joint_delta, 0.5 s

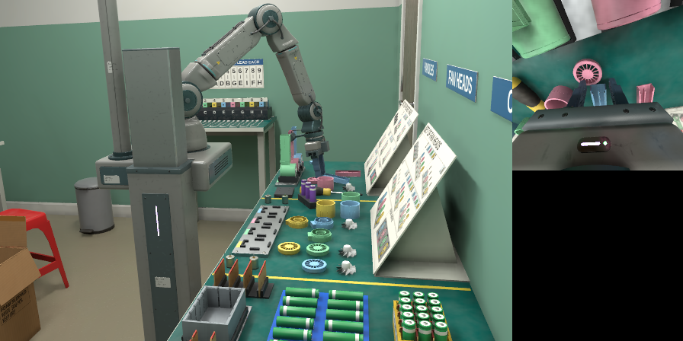R joints 54 46 -4 113 -19 15 -116, 296 -420 832, -5 -16 -99, 98 -21 -2, 42. Torso joints 581. Base. Camera -1434 -549 1285, 95 20 -24, 20 -98 -4

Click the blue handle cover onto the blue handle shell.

R500502499499499498500460 B500500500
